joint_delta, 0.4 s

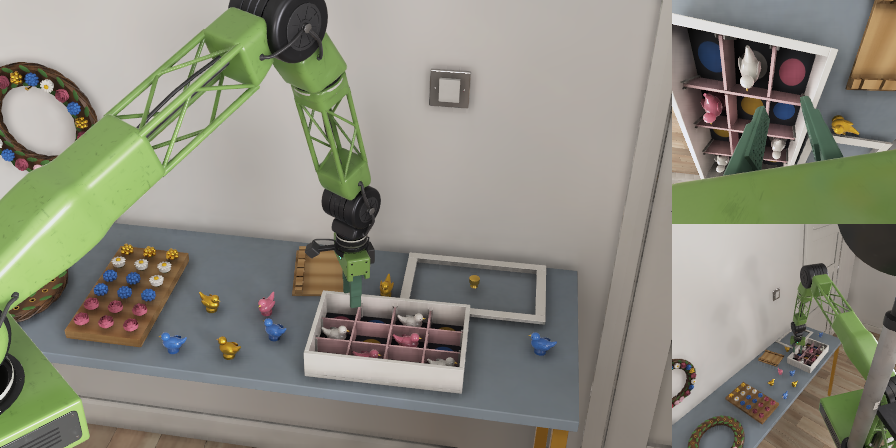R joints -7 64 100 -1 16 32, 863 100 86, 0 0 -100, 41 91 0, 41. Torso joints 882. Base. Camera -139 -1113 1339, 51 65 -56, 78 -63 -2

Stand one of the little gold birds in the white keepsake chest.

R492530378505589162500 B500500500
